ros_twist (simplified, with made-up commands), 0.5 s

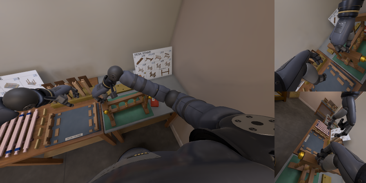R 467 84 285, 1 3 -100, 11 99 3, 0, tips 15 44 121, 25 49 125, 4 49 125, -10 42 60, -21 40 54. L 474 218 349, 2 -1 -100, -94 35 -2, 38, tips 15 -20 124, 24 -73 125, 7 -73 125, -10 -40 66, -21 -39 59. Base. Head -18 55. Camera 119 -22 809, 55 -17 -82, -30 -95 0

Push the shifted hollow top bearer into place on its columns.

right_twist: {linear: {x: -0.042, y: -0.003, z: -0.012}, angular: {x: 0.00, y: 0.00, z: 0.00}}
right_gripper: {position: 0.000}
right_thumb: {thumb_x: -0.004, thumb_y: -0.026, thumb_z: 0.010}
right_index: {index_x: 0.005, index_y: 0.012, index_z: 0.006}
right_middle: {middle_x: 0.001, middle_y: 0.011, middle_z: 0.007}
right_ring: {ring_x: 0.000, ring_y: 0.003, ring_z: -0.007}
right_little: {little_x: -0.001, little_y: 0.003, little_z: -0.006}
left_twist: {linear: {x: 0.000, y: 0.000, z: 0.000}, angular: {x: 0.00, y: 0.00, z: 0.00}}
left_gripper: {position: 0.038}
left_thumb: {thumb_x: 0.000, thumb_y: 0.000, thumb_z: 0.000}
left_index: {index_x: 0.000, index_y: 0.000, index_z: 0.000}
left_middle: {middle_x: 0.000, middle_y: 0.000, middle_z: 0.000}
left_ring: {ring_x: 0.000, ring_y: 0.000, ring_z: 0.000}
left_little: {little_x: 0.000, little_y: 0.000, little_z: 0.000}
cmd_vel: {linear: {x: 0.000, y: 0.000}, angular: {z: 0.000}}
head: {pan: 0.00, tilt: 0.00}
